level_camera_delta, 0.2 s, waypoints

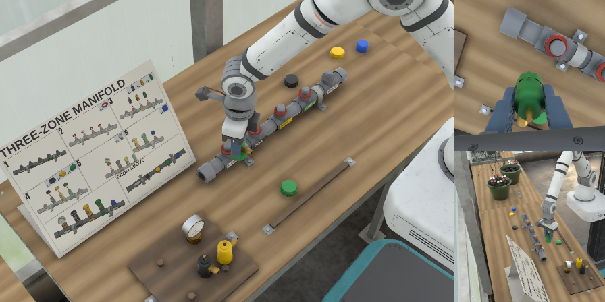R 25 1079 857, 0 100 -1, 28 1 96, 31. Base. Camera 1228, 0 79 61, 100 0 0

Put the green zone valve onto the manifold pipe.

R534500546501504499489 B500500500
